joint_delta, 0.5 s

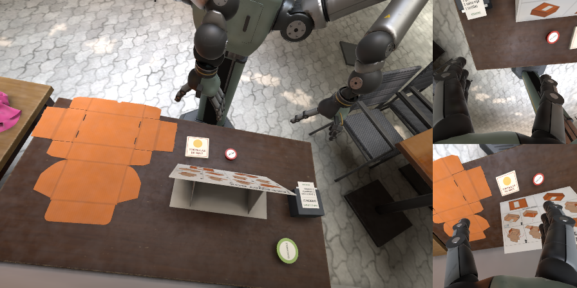R joints 132 8 -111 99 -70 38 90, 475 4 356, -1 -2 -100, -1 100 -2, 126, tips 0 -75 145, 23 74 147, 0 74 147, -23 74 147. L joints 0 136 -4 128 -55 32 -133, 375 418 319, 0 0 -100, 0 -100 0, 126, tips 0 76 145, 23 -74 147, 0 -74 147, -23 -74 147. Torso joints 756. Base. Camera 891 86 883, -49 1 -87, -26 95 16

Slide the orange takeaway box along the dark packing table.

R558660458670501490482500i500500500m500500500r500500500 L498499499500501498499500 T501 B500500500
